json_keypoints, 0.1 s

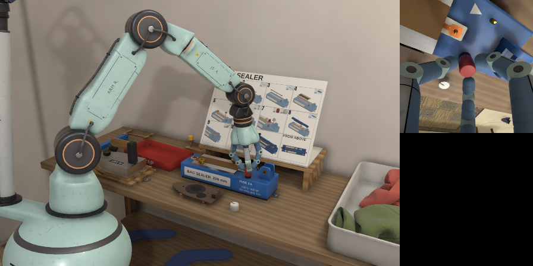R 313 -395 100, 1 -13 -99, -21 -97 13, 27, tips 0 -21 146, 21 9 147, -16 13 145. Base. Camera -847 -668 665, 87 33 -35, 35 -94 -1
{"arm": {"points": [311.7, -378.9, 218.5, 318.4, -372.0, 96.6, 308.4, -417.6, 102.5], "thumb": [0.0, -21.2, 145.8], "index": [20.6, 8.8, 146.6], "middle": [-16.0, 13.4, 145.3]}, "base": [0.0, 0.0, 0.000]}

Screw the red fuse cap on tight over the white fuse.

{"arm": {"points": [311.5, -379.1, 218.5, 320.1, -364.3, 95.5, 306.5, -425.6, 103.5], "thumb": [0.0, -29.2, 145.8], "index": [25.8, 14.4, 146.6], "middle": [-26.0, 16.2, 145.8]}}
